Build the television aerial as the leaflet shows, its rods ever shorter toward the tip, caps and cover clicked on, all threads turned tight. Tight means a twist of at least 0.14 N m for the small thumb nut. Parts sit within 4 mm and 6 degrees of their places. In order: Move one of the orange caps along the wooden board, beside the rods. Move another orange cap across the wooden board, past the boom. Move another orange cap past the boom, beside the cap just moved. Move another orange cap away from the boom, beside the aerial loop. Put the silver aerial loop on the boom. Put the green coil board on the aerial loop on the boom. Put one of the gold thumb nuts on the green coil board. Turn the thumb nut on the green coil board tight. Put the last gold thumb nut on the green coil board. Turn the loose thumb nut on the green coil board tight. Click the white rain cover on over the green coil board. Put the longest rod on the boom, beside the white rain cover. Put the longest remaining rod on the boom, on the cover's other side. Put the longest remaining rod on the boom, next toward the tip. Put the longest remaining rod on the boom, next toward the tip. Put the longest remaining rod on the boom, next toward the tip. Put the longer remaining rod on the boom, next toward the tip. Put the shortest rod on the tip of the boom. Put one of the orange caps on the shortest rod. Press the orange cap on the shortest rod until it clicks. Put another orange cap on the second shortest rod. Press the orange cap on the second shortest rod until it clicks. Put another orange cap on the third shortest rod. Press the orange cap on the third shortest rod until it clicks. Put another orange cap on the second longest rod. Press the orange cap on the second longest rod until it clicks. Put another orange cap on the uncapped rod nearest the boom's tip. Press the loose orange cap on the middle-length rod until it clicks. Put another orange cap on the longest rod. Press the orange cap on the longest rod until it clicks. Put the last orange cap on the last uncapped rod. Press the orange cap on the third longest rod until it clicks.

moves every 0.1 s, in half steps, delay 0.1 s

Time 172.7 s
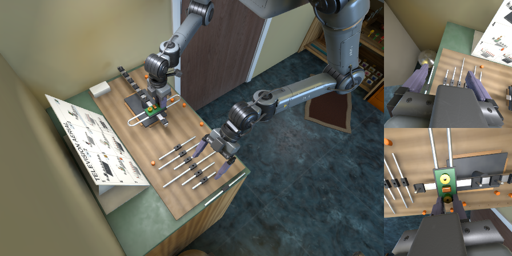C557 R472710414500600500422500562025e513653495 L517692334453576456431500573094e625640394

R496500502500432500475
R499500503500468500500
hold
hold
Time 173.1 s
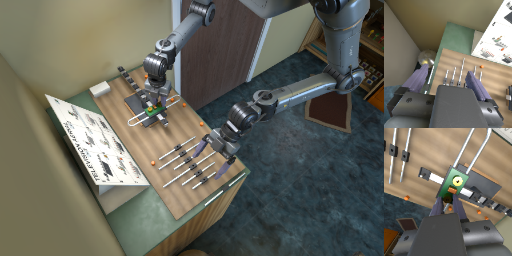C557 R472710414500600500404500526019e514653495 L517692334453576456431500573094e625640394

hold
hold
R500500500500514500500
R502500499500538500500
R502500499500554500500
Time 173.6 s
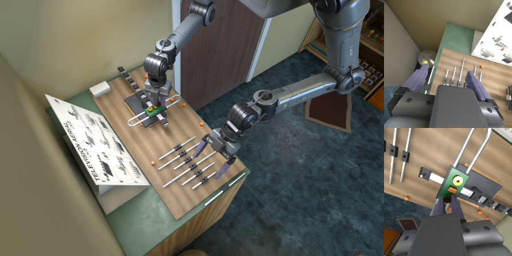C557 R472710414500600500406500534018e514653495 L517692334453576456431500573094e625640394

R501500497500558500500
R501500497500546500500
R500500500500522500500
hold
